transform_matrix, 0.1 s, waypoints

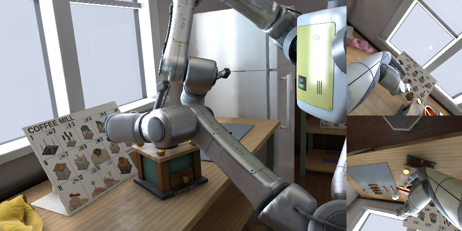R 467 -128 273, 22 -97 -7, 1 7 -100, 51, tips 11 5 134, 16 97 135, 7 47 80, -11 43 71. L 642 63 284, 5 -97 -24, -100 -5 0, 16, tips 15 -28 135, 17 -74 135, 7 -47 80, -11 -43 71. Base. Camera 514 845 473, 0 -97 -23, -100 2 -8
right matrix: -0.976 0.006 0.216 0.467 -0.215 0.071 -0.974 -0.128 -0.022 -0.997 -0.068 0.273; gripper: 0.051; thumb: 0.011 0.005 0.134; index: 0.016 0.097 0.135; middle: 0.007 0.047 0.080; ring: -0.011 0.043 0.071
left matrix: 0.012 -0.999 0.049 0.642 -0.238 -0.051 -0.970 0.063 0.971 0.000 -0.238 0.284; gripper: 0.016; thumb: 0.015 -0.028 0.135; index: 0.017 -0.074 0.135; middle: 0.007 -0.047 0.080; ring: -0.011 -0.043 0.071
base: 0.000 0.000 0.000

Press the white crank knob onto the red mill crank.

right matrix: -0.977 0.006 0.213 0.462 -0.212 0.070 -0.975 -0.108 -0.021 -0.998 -0.067 0.329; gripper: 0.052; thumb: 0.011 0.006 0.134
left matrix: 0.007 -0.999 0.051 0.642 -0.248 -0.051 -0.967 0.062 0.969 -0.006 -0.248 0.284; ring: -0.011 -0.043 0.070
